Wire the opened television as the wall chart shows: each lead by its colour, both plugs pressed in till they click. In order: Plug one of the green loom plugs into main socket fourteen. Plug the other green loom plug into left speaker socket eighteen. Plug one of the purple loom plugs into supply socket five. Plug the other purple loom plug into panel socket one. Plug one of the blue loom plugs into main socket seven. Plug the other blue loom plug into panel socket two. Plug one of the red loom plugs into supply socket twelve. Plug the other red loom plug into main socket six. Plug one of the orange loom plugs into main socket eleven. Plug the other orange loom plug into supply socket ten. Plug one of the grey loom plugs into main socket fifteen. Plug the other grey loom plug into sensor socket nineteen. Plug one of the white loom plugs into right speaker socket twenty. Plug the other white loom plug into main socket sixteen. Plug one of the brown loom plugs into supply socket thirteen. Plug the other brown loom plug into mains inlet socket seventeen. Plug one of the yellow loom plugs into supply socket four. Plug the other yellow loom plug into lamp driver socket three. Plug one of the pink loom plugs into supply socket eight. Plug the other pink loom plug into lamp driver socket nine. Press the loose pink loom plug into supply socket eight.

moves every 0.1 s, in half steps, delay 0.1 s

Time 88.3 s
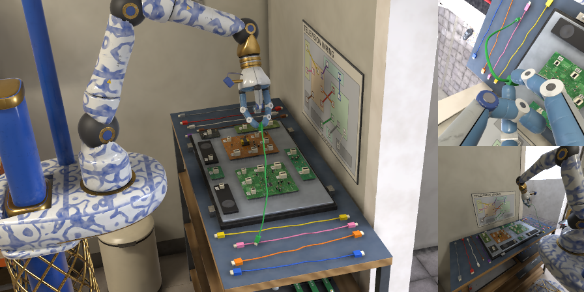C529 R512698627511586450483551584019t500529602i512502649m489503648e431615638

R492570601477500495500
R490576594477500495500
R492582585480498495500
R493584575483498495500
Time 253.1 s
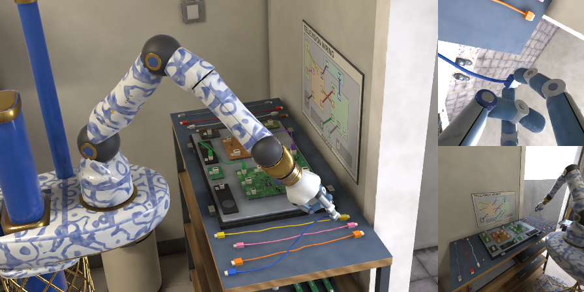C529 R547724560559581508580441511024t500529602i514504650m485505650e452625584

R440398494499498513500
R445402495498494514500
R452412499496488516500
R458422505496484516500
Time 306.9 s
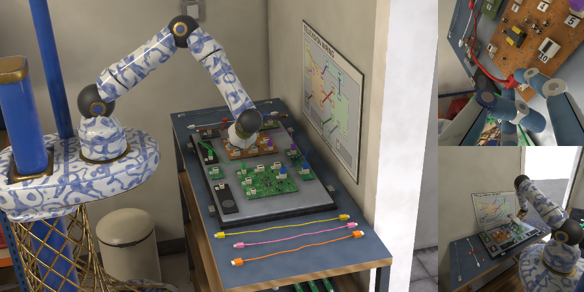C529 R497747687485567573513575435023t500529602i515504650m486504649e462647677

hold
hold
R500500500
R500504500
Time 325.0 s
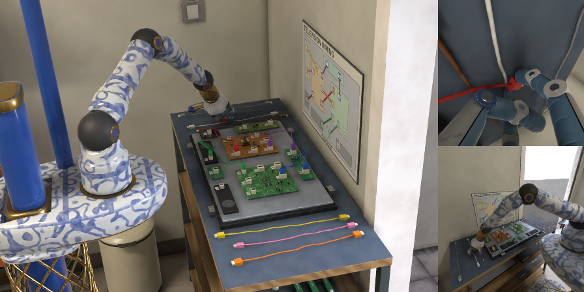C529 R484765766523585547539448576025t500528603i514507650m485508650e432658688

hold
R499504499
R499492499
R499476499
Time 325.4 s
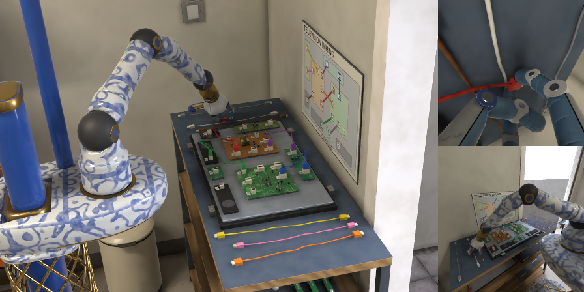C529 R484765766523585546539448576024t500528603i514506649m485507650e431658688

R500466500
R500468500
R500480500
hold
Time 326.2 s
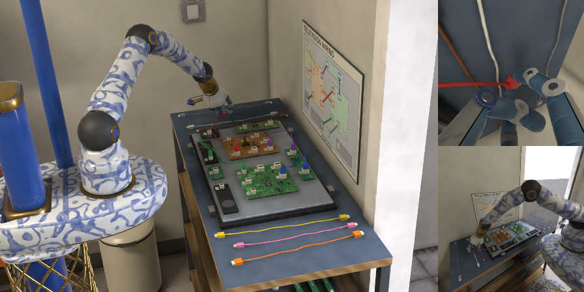C529 R484758766523586546539449576023t500528603i514503649m485504650e429654687

R513456477487496499500
R517436467480494498500
R522422458474492498500
R529414451470490497500
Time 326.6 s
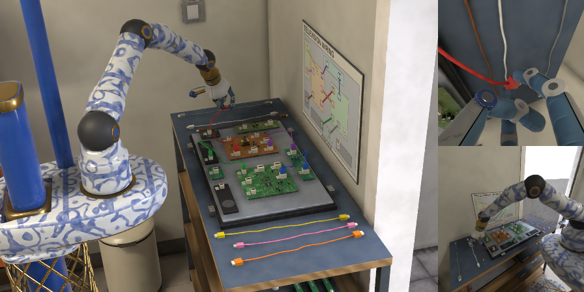C529 R487747760522590537535457583023t500528603i514503649m485504650e426650685

R533422441466490499500
R538436432462488500500
R545454422457486499500e514510502
R549470414455486499500
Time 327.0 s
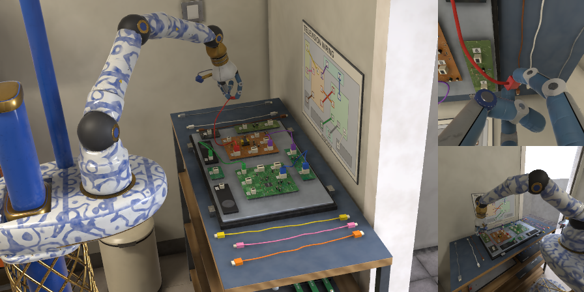C529 R495731745521597515526480594023t500528603i514503649m485504650e425645682

R550478407452484502500
R552482404452484505500
R554486403451484506500
R553488407452484508500
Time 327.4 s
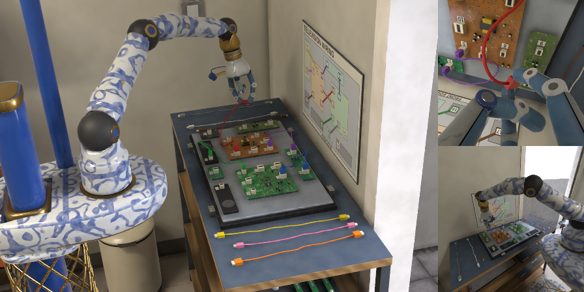C529 R506727724519597484514514598023t500528603i514503649m485504650e432649683

R551492406455486508500
R552498404458488508500
R551506403459488509500e537542501
R551512406462488509500e534542501
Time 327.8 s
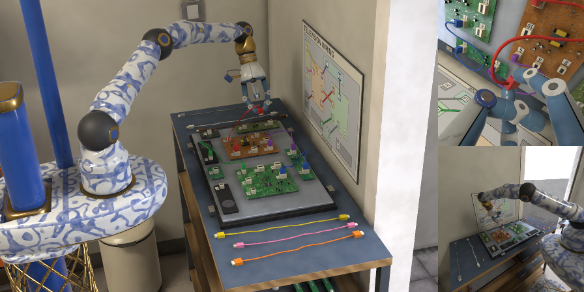C529 R519726699517586453500548588023t500528603i514503649m485504650e443659682

R548516409465490509500
R547520410468492508500
R542524422473492508500
R534530436478494507500
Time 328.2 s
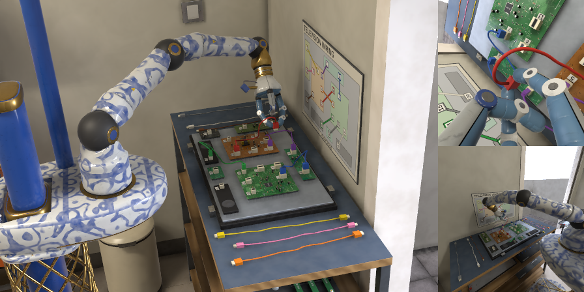C529 R528729682515576436491565575023t500528603i514503649m485504650e449665681

R526540451483496504500
R518546465490498502500
R513542474494498500500
R509536481497498500500
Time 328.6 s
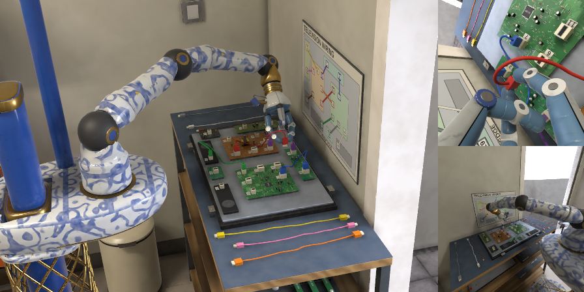C529 R534738671514569429487573568023t500528603i514503649m485504650e454673680

R507528487
R504516493499500501500
R501506496
hold
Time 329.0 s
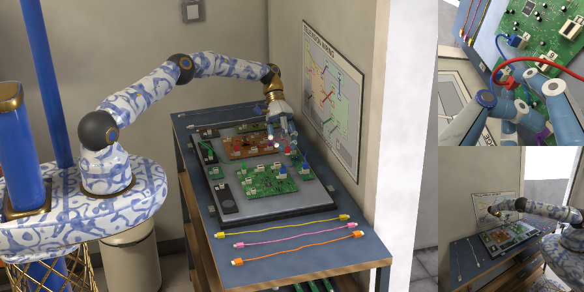C529 R535743669514568428486574566023t500528603i514503649m485504650e456677680

hold
hold
R492502500501500499500
R480504498503500497500
R466506496504500496500
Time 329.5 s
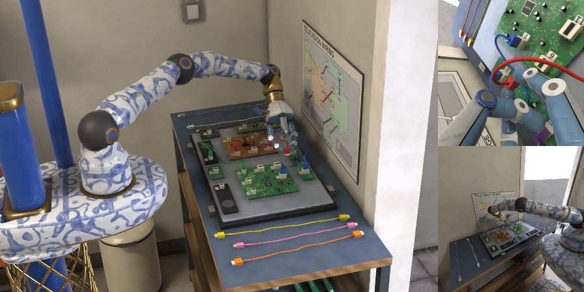C529 R534744669514568428486573567023t500528603i514503649m485504650e455676680

R456508495504498496500e452464526
R463510496503498497500
R474514495503500497500
R491514495
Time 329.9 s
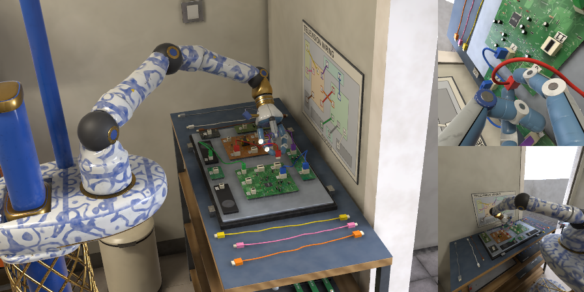C529 R526746668517569430488572568023t500528603i514503649m485504650e446669685

R503508497
R504504498
hold
hold
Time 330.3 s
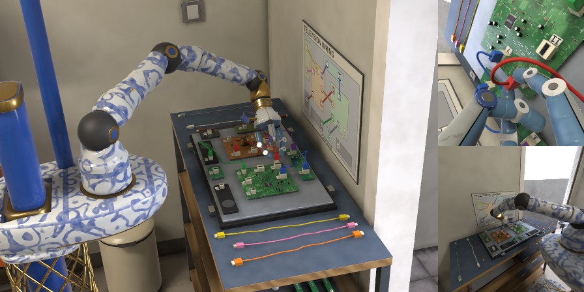C529 R526748667518570430489572569023t500528603i514503649m485504650e446669685

R500502500
R501504499
R503506497
R504506498
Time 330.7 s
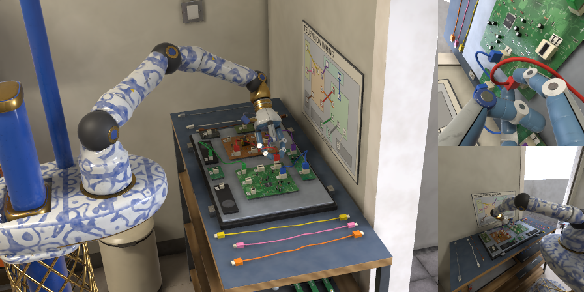C529 R526749667518570430489572569023t500528603i514503649m485504650e446670685

R504504498
R503504497
R501504499
R500506500
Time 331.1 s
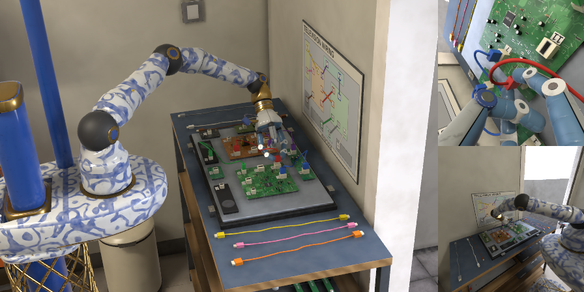C529 R526750667518570430489572569023t500528603i514502649m485503650e447670685

hold
R499504499
hold
hold
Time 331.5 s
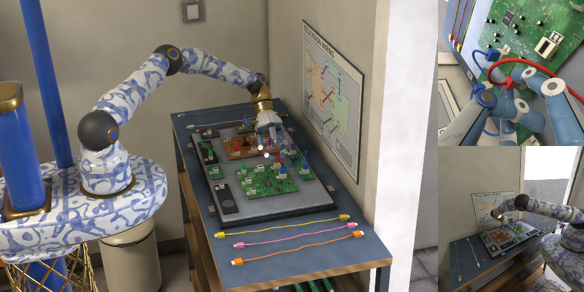C529 R526750667518570430489572569022t500528603i514501648m485502649e447671685

R501502499507500504500
R501502496516500506500
R500502494526500507500
R500502494532500510500
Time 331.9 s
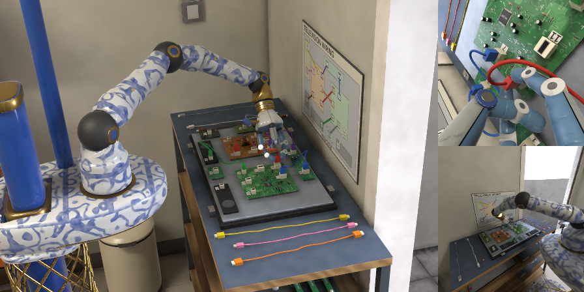C529 R526751667516575436487565574022t500528603i514501648m485501649e448668683

R501502493536500511500
R501502493540500512500
R501502493543500512500
R501504493543500512500
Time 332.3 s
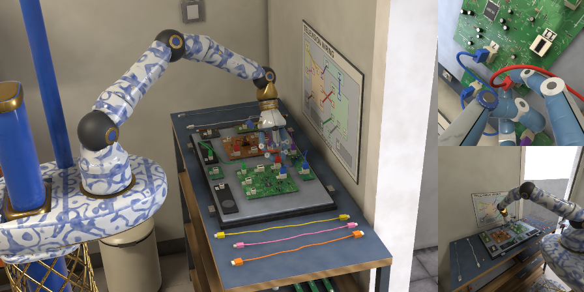C529 R527751666508592463483538591022t500528603i513499648m484500649e453653671

R501506493542500514500
R501504493540500512500e530470438
R501504493539500511500
R501504496534500510500
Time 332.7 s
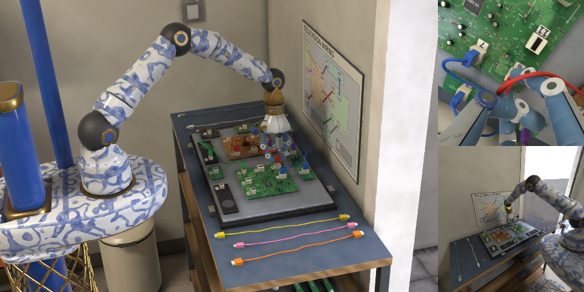C529 R527751666501599488481512597022t500528603i513500648m485501649e458647661

R500502497527500509500
R499502499516500506500
R499504501501500501500
R499504504493500499500
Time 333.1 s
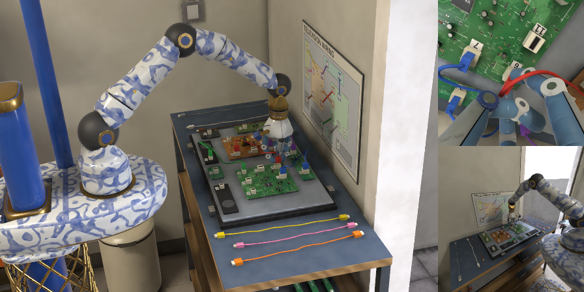C529 R527751665496600503481496598022t500528603i513500648m484501649e462644651

hold
hold
hold
Rt500490518
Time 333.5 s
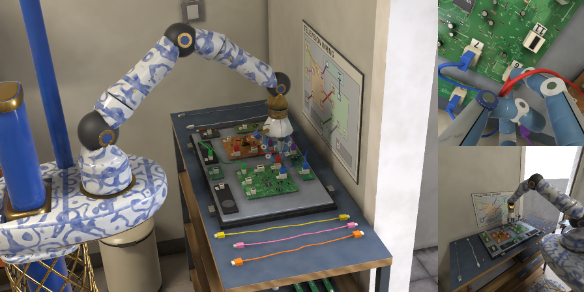C529 R527751665497600500481499598022t500528602i513500648m484501649e461644653

Rt500488521
hold
Rt500495509
Rt500499502
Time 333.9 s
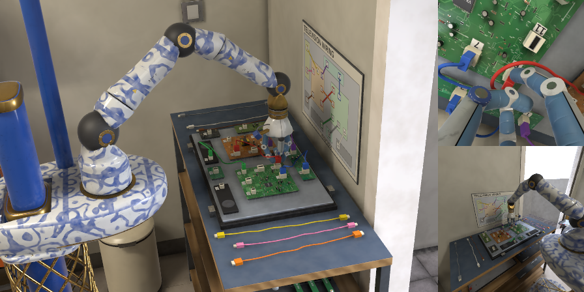C529 R527751665497600500481499598015t500518622i513500648m484501649e461644653

Rt500499500
hold
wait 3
R496506504490500493500
R495508506481502485500
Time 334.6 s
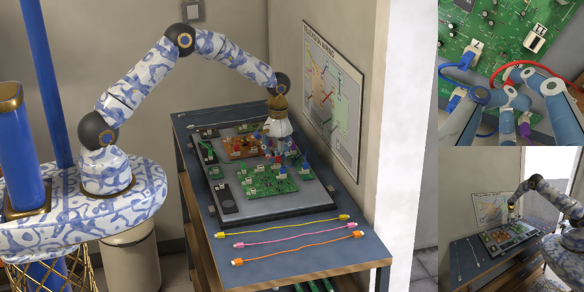C529 R527751665499600497481503598015t500517622i513500647m484501649e460644655

R493510507485506486500
R496510504491508492500
R499512501496504496500
R499514501497500497500
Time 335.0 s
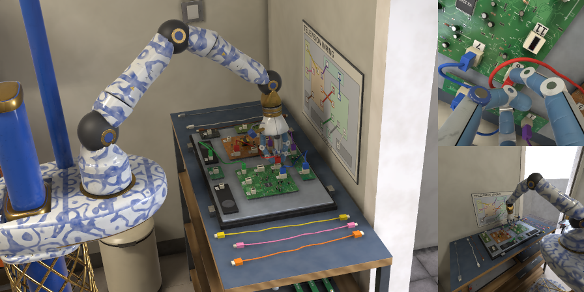C529 R526752666506599489485512598014t500517622i513499647m484501649e456644659

R497514500500494497500
R497514500500488497500
R499514501500490500500
R500514503500498503500
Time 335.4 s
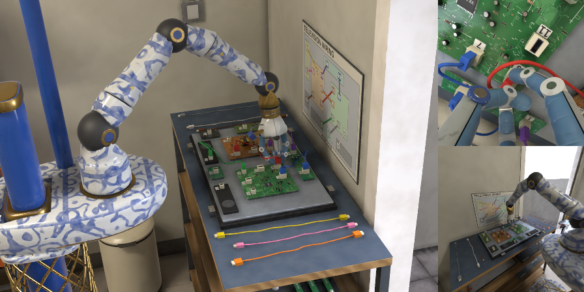C529 R526752666509599489481512597014t500517622i513499647m484500649e456643660

R500514503499506507500
R501514501498512511500
R501516501
R500516500500500503500
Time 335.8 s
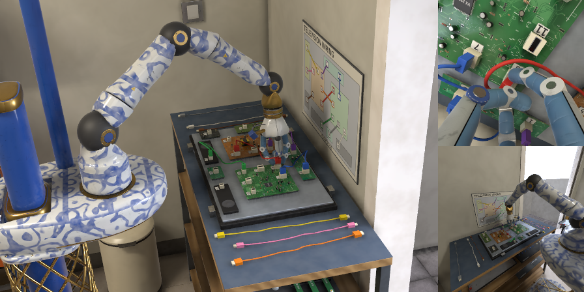C529 R526753666503599488485512598014t500517622i513498647m484500649e458646660

R497516500501494496500
R497516500501490493500t500500498
R497514500500494497500t500497500
R500514500500502503500t500492503
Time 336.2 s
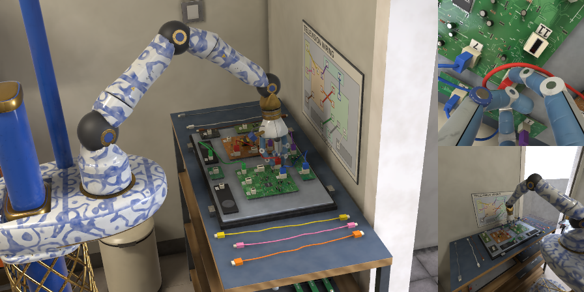C529 R526754666507599489481512597016t500519619i513498647m484500649e457645660

Rt500490504
Rt500490504
R500510497
R500506497
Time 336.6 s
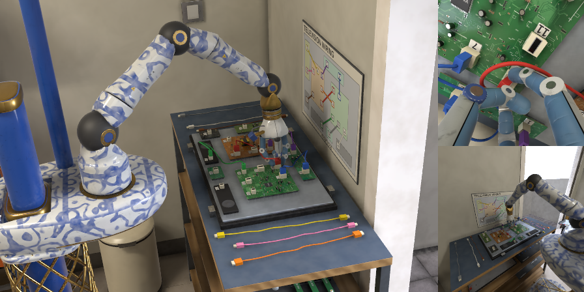C529 R526754666506599489482512598012t500512617i513498647m484499649e457645660

hold
Rt500508499
Rt500513494
Rt500514493
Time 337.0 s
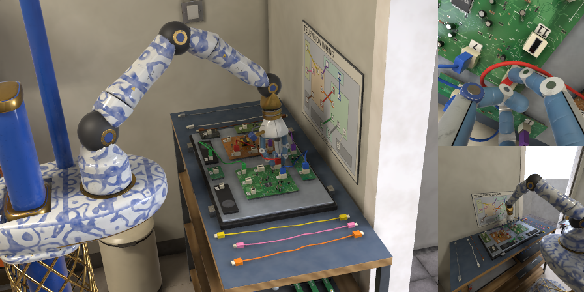C529 R526754666506599489482512598015t500517617i513499647m484500649e457645660

Rt500508496
Rt500498505m514500495
Rt500493509
Rt500504491i504503500m497503500
